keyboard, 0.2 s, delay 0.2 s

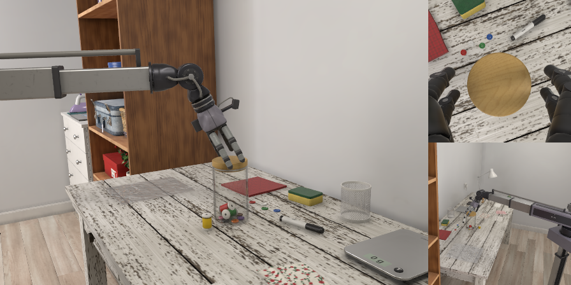R 34 266 1146, 41 91 7, 16 0 -99, 122, tips 19 -69 146, 18 69 146, -18 69 147, -18 -69 146. Camera 458, -1 20 98, 100 4 0

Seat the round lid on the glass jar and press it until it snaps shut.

> a34 r21 s5 i1 l8 x1
